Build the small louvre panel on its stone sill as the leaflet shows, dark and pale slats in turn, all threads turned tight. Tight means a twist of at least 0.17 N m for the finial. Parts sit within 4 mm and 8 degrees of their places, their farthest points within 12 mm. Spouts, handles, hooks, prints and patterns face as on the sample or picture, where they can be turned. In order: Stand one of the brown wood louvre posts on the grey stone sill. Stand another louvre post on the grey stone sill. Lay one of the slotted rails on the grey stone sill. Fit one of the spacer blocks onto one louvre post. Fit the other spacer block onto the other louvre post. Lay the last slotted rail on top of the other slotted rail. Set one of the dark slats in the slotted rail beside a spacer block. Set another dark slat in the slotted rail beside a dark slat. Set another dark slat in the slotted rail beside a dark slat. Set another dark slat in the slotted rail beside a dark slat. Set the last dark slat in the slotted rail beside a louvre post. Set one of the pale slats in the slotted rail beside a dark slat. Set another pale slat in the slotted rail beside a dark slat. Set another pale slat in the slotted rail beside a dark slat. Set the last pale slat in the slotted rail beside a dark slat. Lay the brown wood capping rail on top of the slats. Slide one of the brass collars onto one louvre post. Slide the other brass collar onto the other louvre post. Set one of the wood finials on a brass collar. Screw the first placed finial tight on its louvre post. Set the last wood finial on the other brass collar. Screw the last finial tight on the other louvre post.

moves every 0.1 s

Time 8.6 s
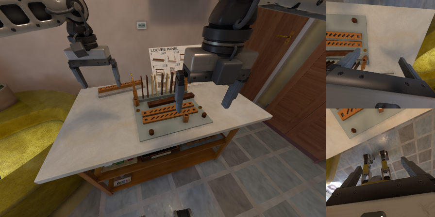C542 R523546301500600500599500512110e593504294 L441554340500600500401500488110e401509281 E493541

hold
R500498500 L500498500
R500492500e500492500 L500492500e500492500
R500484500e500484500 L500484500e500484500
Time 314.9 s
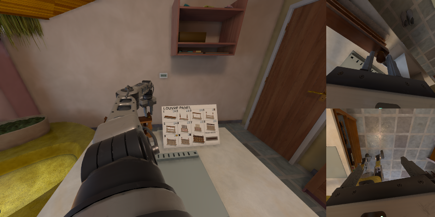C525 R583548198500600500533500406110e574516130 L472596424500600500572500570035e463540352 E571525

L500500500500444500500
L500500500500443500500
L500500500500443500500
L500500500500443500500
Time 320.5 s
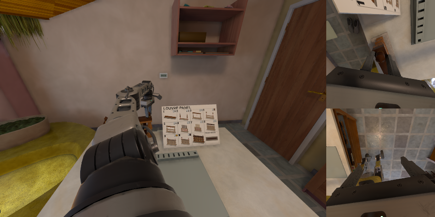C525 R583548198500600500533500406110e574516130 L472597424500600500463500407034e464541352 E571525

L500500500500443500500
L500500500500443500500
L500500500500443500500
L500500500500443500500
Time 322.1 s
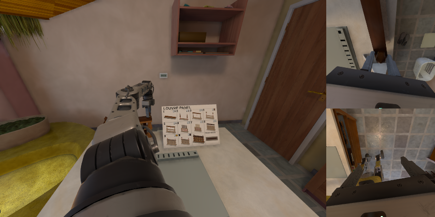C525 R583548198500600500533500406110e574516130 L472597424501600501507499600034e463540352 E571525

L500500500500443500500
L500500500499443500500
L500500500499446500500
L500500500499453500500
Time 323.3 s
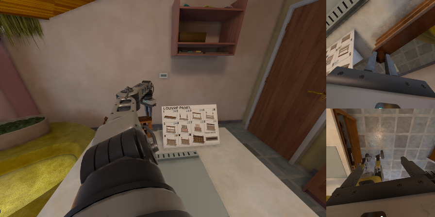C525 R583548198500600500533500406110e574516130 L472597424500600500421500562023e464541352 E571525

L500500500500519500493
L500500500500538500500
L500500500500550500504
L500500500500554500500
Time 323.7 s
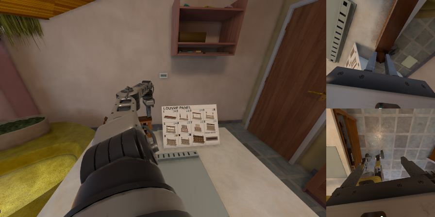C525 R583548198500600500533500406110e574516130 L472597424500600500467500594023e464541352 E571525

L500500500500556500500
L500500499500557500500
L500500499500557500500
L500500500500557500500
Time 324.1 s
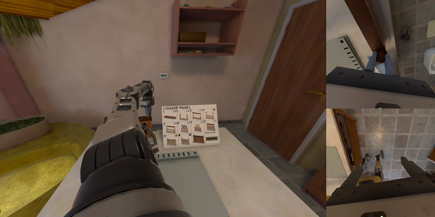C525 R583548198500600500533500406110e574516130 L472597424500600500548499588023e463540352 E571525

L500500500500557500500
L500500500500557500500
L500500500500557500500
L500500500500557500500
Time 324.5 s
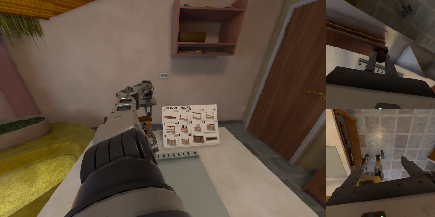C525 R583548198500600500533500406110e574516130 L472597424500600500594499533023e463540352 E571525

L500501500500557500500
L500501500500557500500
L499501500500557500500
L499501500500557500500
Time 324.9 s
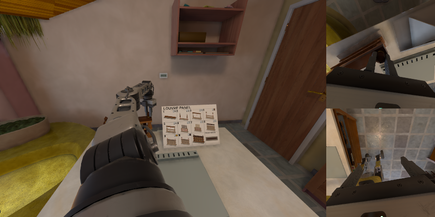C525 R583548198500600500533500406110e574516130 L472597424501600500582500443023e464541352 E571525

L499501500500557500500
L499501500500557500500
L499501500500557500500
L499501500500557500500
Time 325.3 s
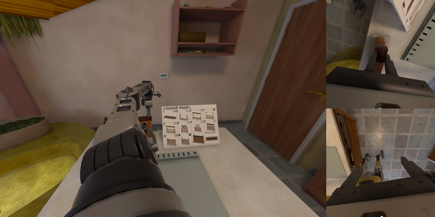C525 R583548198500600500533500406110e574516130 L472597424501600500513500401023e464541352 E571525

L499501500500557500500
L499501500500557500500
L499501500501557500500
L499501500501556500500
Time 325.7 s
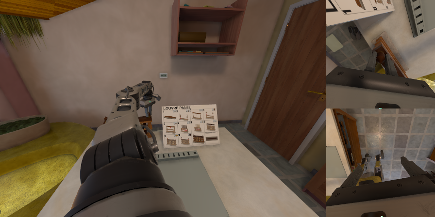C525 R583548198500600500533500406110e574516130 L472597424501600500435501424023e463540352 E571525

L499501500500553500500
L500501500500546500500
L500501501500528500500
L500501500500511500500
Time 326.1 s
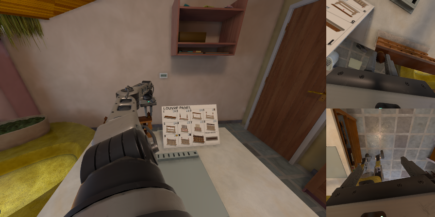C525 R583548198500600500533500406110e574516130 L472597424500600500405501469023e463540352 E571525

hold
hold
L500501500500499500511
hold
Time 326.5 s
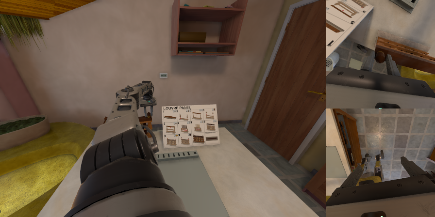C525 R583548198500600500533500406110e574516130 L472597424500600500405500469034e463540352 E571525

L500500500500500500500
hold
L500500500500497500500
L500500500500481500500
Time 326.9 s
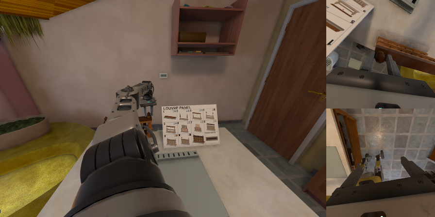C525 R583548198500600500533500406110e574516130 L472597424500600500407500464034e463540352 E571525

L500500500500463500500
L500500500500451500500
L500500500500445500500
L500500501500443500500
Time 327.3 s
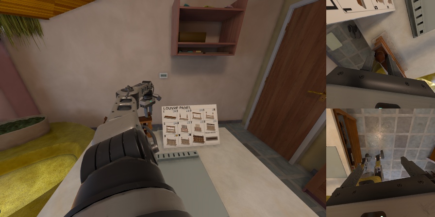C525 R583548198500600500533500406110e574516130 L472597424500600500454500411034e463540352 E571525

L500500501500443499500
L500500500500443500500
L500500500500443500500
L500500500500444500500
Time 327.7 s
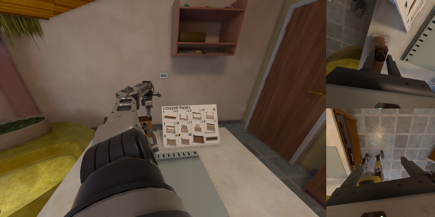C525 R583548198500600500533500406110e574516130 L472597424500600500535500406034e463540352 E571525

L500500500500443500500
L500500500500443500500
L500500500500443500500
L500500500500443500500
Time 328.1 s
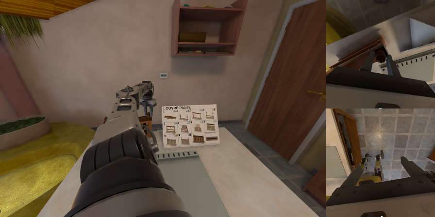C525 R583548198500600500533500406110e574516130 L472597424500600500593500464034e463540352 E571525

L500500500500443500500
L500500500500443500500
L500500500500443500500
L500500500500444500500
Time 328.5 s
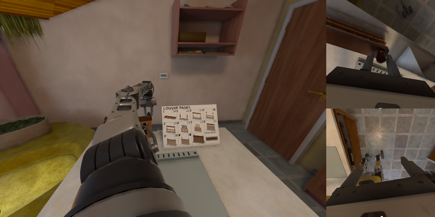C525 R583548198500600500533500406110e574516130 L472597424500600500589500545034e463540352 E571525

L500500500500444500500
L500500500500443500500
L500500500500443500500
L500500500500443499500
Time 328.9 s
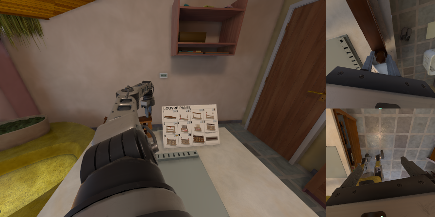C525 R583548198500600500533500406110e574516130 L472597424500600500527500596034e463540352 E571525

L500500500500443499500
L500500500500443500500
L500500500499444500500
L500500500499447500500
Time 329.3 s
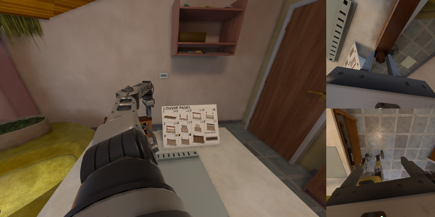C525 R583548198500600500533500406110e574516130 L472597424500600500447500585034e463540352 E571525

L500500500500454500500
L500500500500472500500
hold
L500500500500498500500
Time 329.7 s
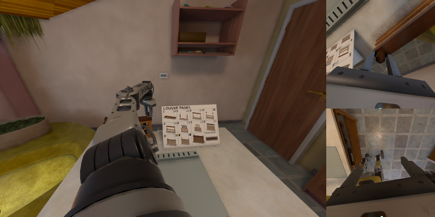C525 R583548198500600500533500406110e574516130 L472597424500600500422500562034e464541352 E571525

L500500500500500500484
hold
hold
hold
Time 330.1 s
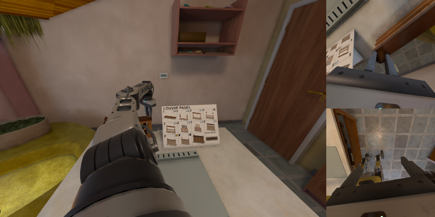C525 R583548198500600500533500406110e574516130 L472597424500600500422500562024e463540352 E571525

L500500500500503500500
L500500500500519500492
L500500500500538500500
L500500500500550500500
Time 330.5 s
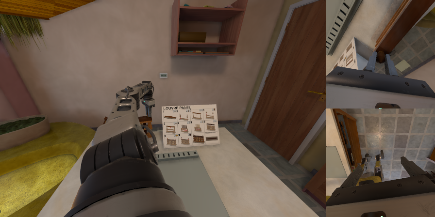C525 R583548198500600500533500406110e574516130 L472597424500600500450500586023e463540352 E571525

L500500500500554500500
L500500500500556500500
L500500500500557500500
L500500500500557500500
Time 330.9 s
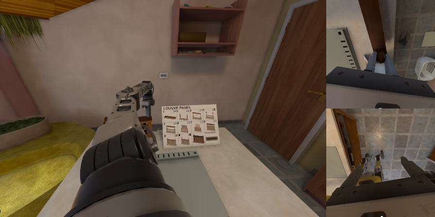C525 R583548198500600500533500406110e574516130 L472597424500600500529500596023e464541352 E571525

L500500500500557500500
L500500500500557500500
L500500500500557500500
L500500500500557500500
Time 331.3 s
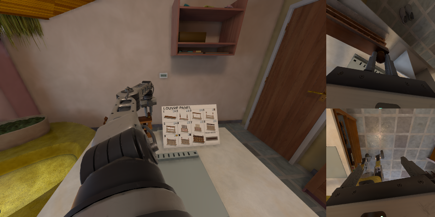C525 R583548198500600500533500406110e574516130 L472597424500600500591500542023e464541352 E571525

L500500500500557500500
L500500500500557500500
L500500500500557500500
L499500500500557500500
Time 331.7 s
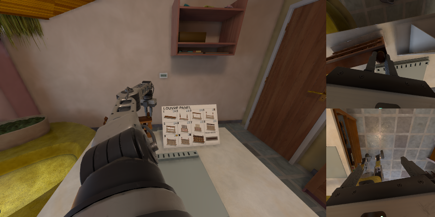C525 R583548198500600500533500406110e574516130 L472597424500600500592500461023e464541352 E571525

L499500500500557500500
L499500500500557500500
L499500500500557500500
L499500500500557500500
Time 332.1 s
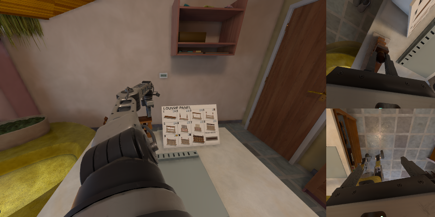C525 R583548198500600500533500406110e574516130 L472597424500600500532500405023e464541352 E571525

L499500500500557500500
L500500500500557500500
L500500500500557500500
L499500499500557500500
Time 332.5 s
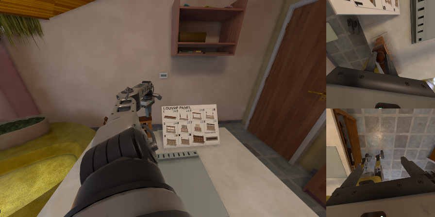C525 R583548198500600500533500406110e574516130 L472597424500600500451500413023e464541352 E571525

L499500499500556500500
L500500500500553500500
L500500500500546500500
L500500500500528500500
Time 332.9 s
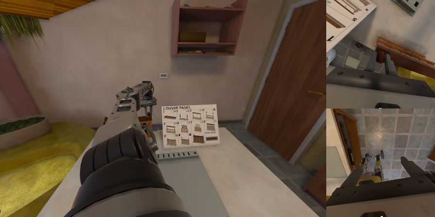C525 R583548198500600500533500406110e574516130 L472597424500600500408500461023e464541352 E571525

L500500500500511500500
hold
hold
L500500500500499500511
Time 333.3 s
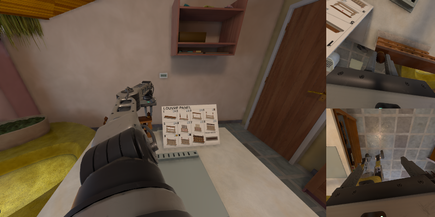C525 R583548198500600500533500406110e574516130 L472597424500600500405500470026e464541352 E571525

hold
L500500500500500500500
hold
L500500500500497500500
L500500500500480500500
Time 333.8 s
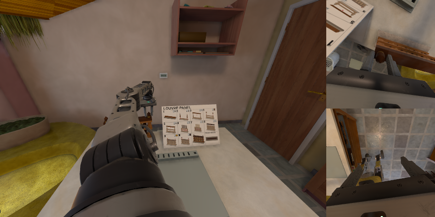C525 R583548198500600500533500406110e574516130 L472597424500600500405500468034e464541352 E571525

L500500500500462500500
L500500500500451500500
L500500500500446500500
L500500500500443500500
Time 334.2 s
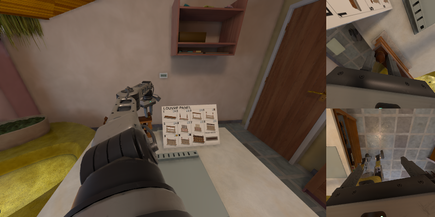C525 R583548198500600500533500406110e574516130 L472597424500600500445500417034e464541352 E571525

L500500500500443500500
L500500500500443500500
L500500500500443500500
L500500500500443500500
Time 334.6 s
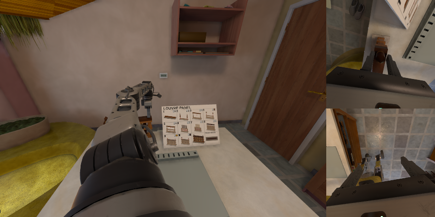C525 R583548198500600500533500406110e574516130 L472597424500600500525500403034e464541352 E571525

L500500500500443500500
L500500500500443500500
L500500500500443500500
L500500500500443500500
